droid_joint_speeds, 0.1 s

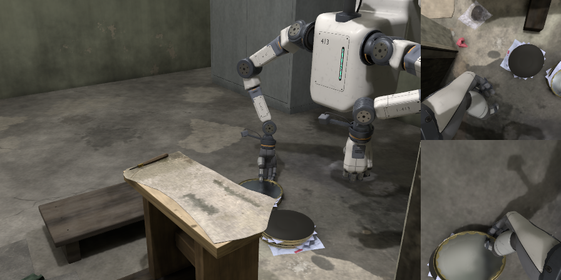R joints 30 56 -126 88 -38 -25 -82, 172 -252 21, 56 56 -61, -43 -43 -80, 2, tips 14 34 125, 21 53 126, 4 50 125, -13 50 123, -28 49 109. L joints 8 84 -41 137 73 -71 98, 198 198 278, -51 -55 -66, -44 -49 75, 22, tips 15 -29 124, 21 -65 125, 4 -66 125, -13 -66 122, -27 -68 109. Torso joints 12. Camera 1148 985 864, -47 -79 -39, -86 52 -2

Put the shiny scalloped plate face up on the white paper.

[0.00, 0.00, 0.00, 0.00, 0.00, 0.00, 0.00, 0.91, 0.000, -0.040, 0.010, 0.000, 0.000, 0.000, 0.000, 0.000, 0.000, 0.000, 0.000, 0.000, 0.000, 0.000, 0.000, 0.00, 0.00, 0.00, 0.00, 0.00, 0.00, 0.00, 0.77, 0.000, 0.000, 0.000, 0.000, 0.000, 0.000, 0.000, 0.000, 0.000, 0.000, 0.000, 0.000, 0.000, 0.000, 0.000, 0.000]
